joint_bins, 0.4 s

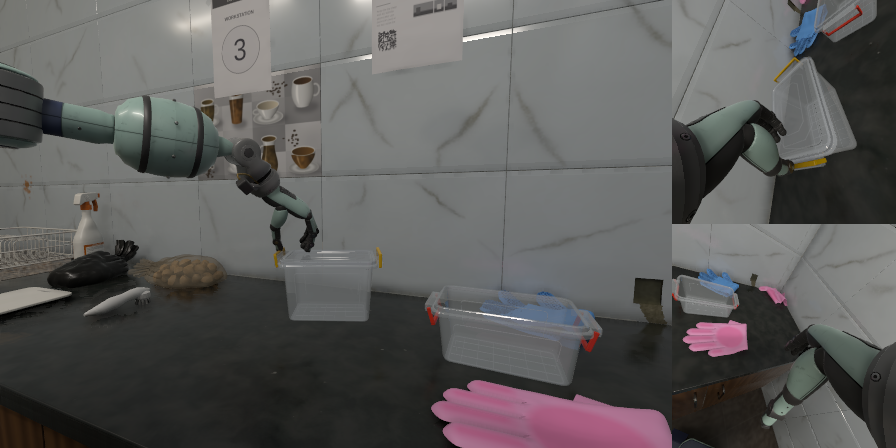R joints 120 9 -94 110 -99 87 -79, 445 73 1152, 0 0 -100, 100 0 0, 96, tips 15 -12 123, 21 106 124, 4 106 125, -13 107 122. L joints 57 94 -63 79 84 -45 -21, 464 729 1006, -1 37 -93, -100 6 4, 42, tips 11 -25 125, 20 -85 125, 4 -79 125, -12 -80 122. Torso joints 424. Camera 298 60 1117, 38 92 -9, 93 -38 -1

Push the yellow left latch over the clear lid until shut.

128 128 128 128 128 128 128 255 128 128 128 128 128 128 128 128 128 128 128 128 128 128 128 128 128 128 128 155 130 147 127 127 119 128 128 128 128 128 128 128 128
